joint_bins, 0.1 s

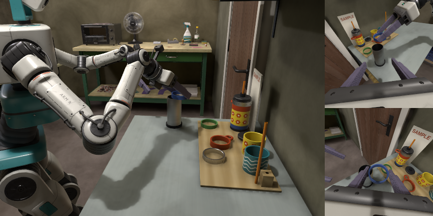R joints 35 48 -25 121 -139 77 30, 577 -242 173, 76 17 -63, 22 -97 0, 73. L joints 58 24 -55 90 -99 56 -25, 550 -74 152, 23 -80 -56, -96 -28 0, 95. Torso joints 350. Camera 75 -1028 489, 43 82 -38, 88 -47 -1

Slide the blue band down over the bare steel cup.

134 120 121 126 125 131 126 141 128 128 128 128 128 128 128 189 128
